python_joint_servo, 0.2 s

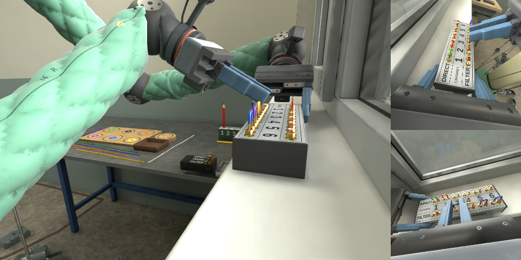R joints 19 -5 -61 111 -40 -96 -126, 608 226 325, 85 -10 -51, -11 -99 0, 16. L joints 10 43 -10 105 99 -89 108, 641 316 276, -9 -82 -57, -99 11 0, 75. Torso joints 920. Camera 614 -126 367, -28 92 -27, 96 28 -4
right.servo_j([0.326, -0.091, -1.056, 1.935, -0.701, -1.672, -2.191])
right.gripper.move(0.016)
left.servo_j([0.183, 0.750, -0.175, 1.827, 1.729, -1.545, 1.883])
left.gripper.move(0.075)
torso.move(0.920)

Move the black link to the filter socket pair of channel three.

right.servo_j([0.322, -0.087, -1.058, 1.926, -0.700, -1.663, -2.182])
right.gripper.move(0.000)
left.servo_j([0.182, 0.749, -0.180, 1.822, 1.723, -1.546, 1.877])
left.gripper.move(0.065)
